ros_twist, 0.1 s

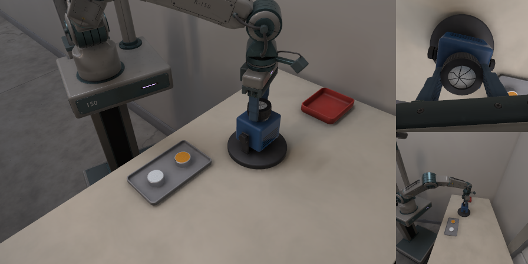R 582 292 137, 0 0 -100, 58 -82 0, 56. Camera 1117 -96 637, -70 29 -66, 44 90 -7

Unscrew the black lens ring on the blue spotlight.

twist: {linear: {x: 0.000, y: -0.001, z: -0.010}, angular: {x: 0.01, y: -0.05, z: -0.10}}
gripper: {position: 0.067}
